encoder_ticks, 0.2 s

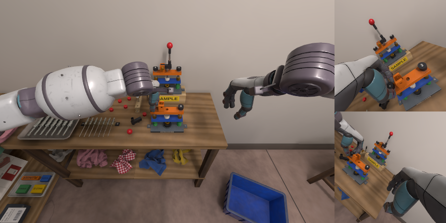R joints 130 74 -104 136 -120 65 -120, 586 -250 245, 0 0 -100, 99 17 0, 37, tips 21 30 153, 33 87 154, 9 87 155. L joints 98 42 -78 120 39 -84 73, 697 61 166, 4 1 -100, -100 4 -4, 22, tips 21 -34 153, 34 -74 154, 9 -78 155. Torso joints 442. Base. Head 0 46. Camera 215 0 619, 69 0 -72, 0 -100 0
3528,2889,864,3597,682,2789,684,37,21,30,153,33,87,154,9,87,155,3159,2524,1157,3412,2492,1087,2881,22,21,-34,153,34,-74,154,9,-78,155,442,0,0,2048,2046,2571

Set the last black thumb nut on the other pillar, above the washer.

3528,2889,864,3597,683,2788,683,37,22,29,153,33,87,154,9,87,155,3160,2532,1158,3398,2520,1136,2817,38,21,-26,153,34,-87,154,9,-87,155,442,0,0,2048,2046,2571
